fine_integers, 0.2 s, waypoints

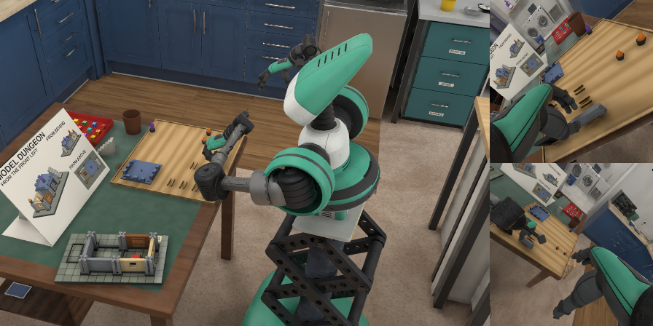R 336 -341 316, 1 0 -100, 98 20 1, 96, tips 15 -12 123, 21 106 124, 4 106 125, -13 107 122, -28 104 102. L 477 -120 80, 0 2 -100, -98 -18 -1, 21, tips 15 -28 125, 24 -64 125, 6 -65 125, -10 -40 66, -22 -40 59. Base. Camera -203 1206 1255, 30 -72 -62, -91 -42 4
33560,-34103,31561,19876,24243,152,9600,1496,-1208,12305,2109,10567,12423,397,10634,12532,-1253,10671,12162,-2814,10438,10222,47673,-11999,8009,-24060,19962,107,2092,1483,-2846,12460,2364,-6424,12503,609,-6452,12510,-1000,-3991,6605,-2156,-3951,5932,0,0,0

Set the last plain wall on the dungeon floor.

33549,-34100,31567,19876,24243,156,9600,1492,-1200,12307,2113,10562,12425,393,10631,12533,-1256,10666,12164,-2815,10434,10224,47945,-13205,6800,-24141,19862,121,1577,1483,-3246,12410,2363,-6327,12502,608,-6356,12508,-1003,-3983,6599,-2096,-3961,5890,-13,3,1
